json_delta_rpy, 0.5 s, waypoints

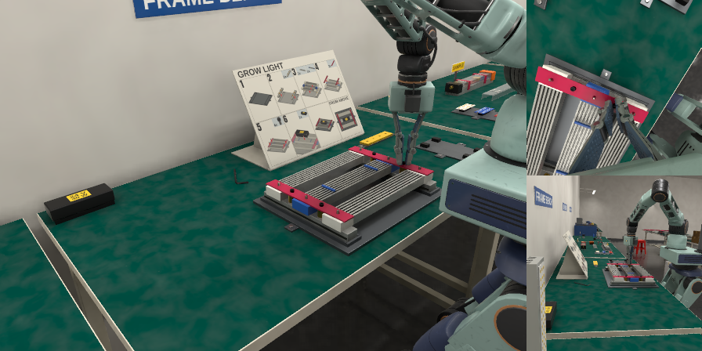R 330 -92 878, -1 1 -100, -78 -63 0, 8. Base. Camera -203 784 1302, 71 -56 -43, -64 -77 -5

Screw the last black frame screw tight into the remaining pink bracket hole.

{"arm": {"position": {"x": 1.7, "y": 1.1, "z": -1.0}, "rotation": {"roll": 0.1, "pitch": -0.1, "yaw": -0.1}, "grip": 0.16}, "base": {"forward": -0.2, "left": 0.1, "turn_left": 0.0}}
